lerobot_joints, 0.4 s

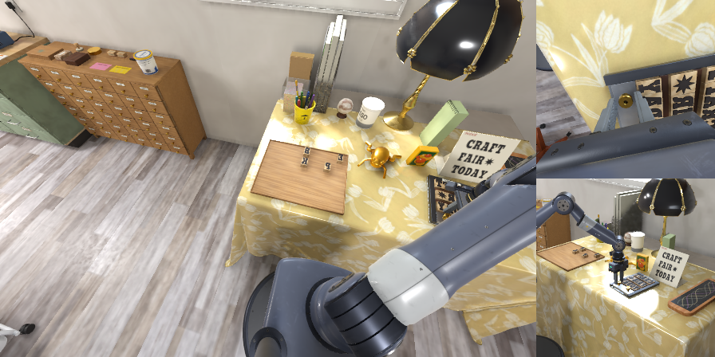R joints 43 63 60 0 56 -133, 482 -398 49, 1 -1 -100, 100 -1 1, 33. Torso joints 498. Base. Camera 10 171 751, 54 15 -83, 26 -96 0
{"j1.pos": 43.3, "j2.pos": 63.5, "j3.pos": 59.8, "j4.pos": -0.1, "j5.pos": 56.0, "j6.pos": -132.5, "grip.pos": 30, "t1.pos": 497.8, "forward.pos": 0.0, "left.pos": 0.0, "turn_left.pos": 0.0}

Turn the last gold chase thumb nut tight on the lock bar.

{"j1.pos": 43.6, "j2.pos": 63.5, "j3.pos": 59.7, "j4.pos": 0.4, "j5.pos": 56.2, "j6.pos": -108.1, "grip.pos": 13, "t1.pos": 497.8, "forward.pos": -0.1, "left.pos": -0.2, "turn_left.pos": 0.0}
